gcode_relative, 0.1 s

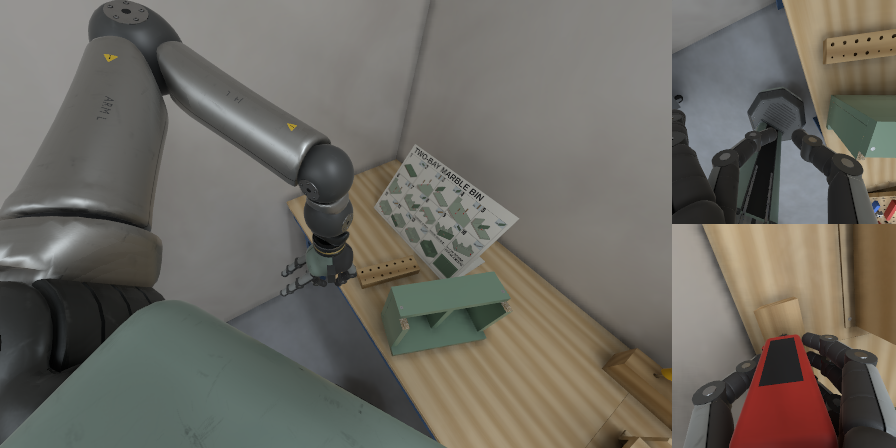R 507 -705 142, 0 1 -100, -71 70 1, 41, tips 0 -28 144, 23 29 147, 0 31 146, -23 9 142. L 351 154 259, 0 1 -100, 50 -86 -1, 16, tips 0 18 145, 23 -103 129, 0 -16 147, -23 -102 129. Base. Camera 125 31 776, 57 28 -77, 43 -90 0

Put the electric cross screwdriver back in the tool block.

T1 G91 G1 X0.4 Y0.1 Z2.6 A0.0 B0.0 C0.0 S55.2
T1 M100 (thumb) 0.0 -5.2 0.7
T1 M100 (index) 0.0 3.3 0.0
T1 M100 (middle) 0.0 6.2 1.0
T1 M100 (ring) 0.0 13.2 1.9
T2 G91 G1 X0.0 Y0.0 Z0.0 A0.0 B0.0 C0.0 S16.0
